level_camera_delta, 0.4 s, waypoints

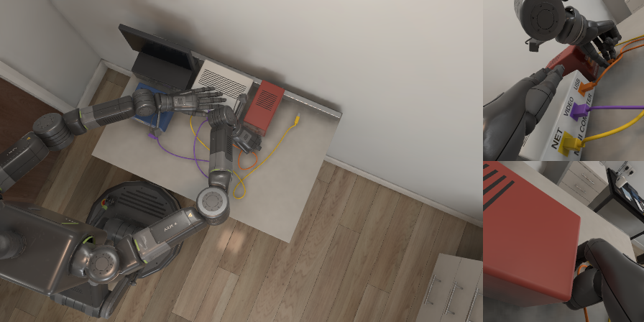R 32 1349 277, 1 100 4, 83 1 -55, 17, tips 15 30 125, 23 62 125, 6 63 125, -10 40 66, -22 39 59. L -150 1295 387, 41 91 13, -91 42 -7, 29, tips 55 -104 75, 26 -143 97, 4 -153 102, -18 -145 97, -40 -123 85. Base. Camera 1363, 0 99 15, 100 0 0

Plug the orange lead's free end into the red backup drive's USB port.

R501501499500500500483t501504499i500496499m500497500r500500499l500500500 L500500500500500500501t500500500i500500500m500499500r500500500 B500500500
